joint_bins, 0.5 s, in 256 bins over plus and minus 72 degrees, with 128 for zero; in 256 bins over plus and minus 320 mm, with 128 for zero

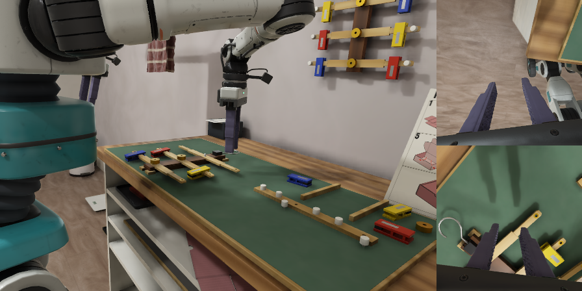R joints 103 35 -109 93 -80 77 122, 496 -173 79, 0 1 -100, -92 -39 0, 38. L joints 93 71 -86 99 100 -109 -148, 378 406 140, -25 -1 -97, 5 -100 0, 45. Torso joints 341. Base. Camera -180 -663 279, 76 61 -23, 63 -78 4

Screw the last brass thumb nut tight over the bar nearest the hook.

127 161 128 132 122 133 36 76 128 128 128 128 128 128 128 90 128 128 128 128
